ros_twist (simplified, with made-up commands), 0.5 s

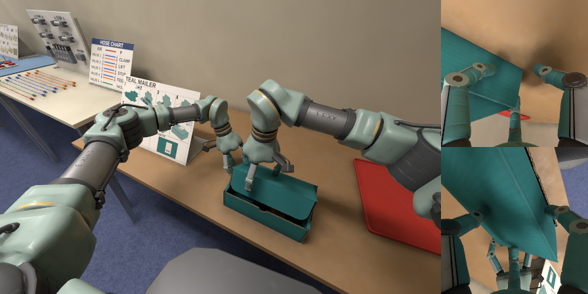R 481 52 939, 7 -1 -100, -35 94 -4, 94, tips 0 -53 147, 51 29 146, -46 26 147. L 576 129 848, -7 -43 -90, 62 69 -38, 66, tips 0 41 147, 35 -20 146, -37 -19 146. Base. Head 20 40. Camera 106 31 1349, 71 26 -65, 35 -94 0

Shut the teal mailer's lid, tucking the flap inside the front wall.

right_twist: {linear: {x: 0.002, y: 0.000, z: -0.002}, angular: {x: 0.00, y: 0.01, z: 0.00}}
right_gripper: {position: 0.060}
right_thumb: {thumb_x: 0.000, thumb_y: 0.029, thumb_z: -0.003}
right_index: {index_x: -0.028, index_y: -0.017, index_z: -0.003}
right_middle: {middle_x: 0.037, middle_y: -0.021, middle_z: -0.004}
left_twist: {linear: {x: 0.000, y: 0.000, z: 0.000}, angular: {x: 0.00, y: 0.00, z: 0.00}}
left_gripper: {position: 0.066}
left_thumb: {thumb_x: 0.000, thumb_y: 0.000, thumb_z: 0.000}
left_index: {index_x: 0.000, index_y: 0.000, index_z: 0.000}
left_middle: {middle_x: 0.002, middle_y: -0.004, middle_z: 0.000}
cmd_vel: {linear: {x: 0.000, y: 0.000}, angular: {z: 0.000}}
head: {pan: 0.00, tilt: 0.00}
